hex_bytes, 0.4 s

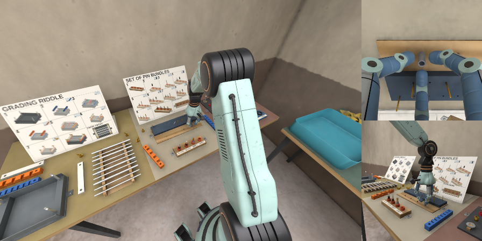R 72 600 578, -1 100 0, -100 -1 3, 24, tips 0 -20 146, 17 10 146, -17 10 146. Base. Camera 638, 0 71 71, 100 0 0

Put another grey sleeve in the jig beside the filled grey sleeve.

802800825800800800D8980081D7FE7E07F280781E7ED7FE800800800
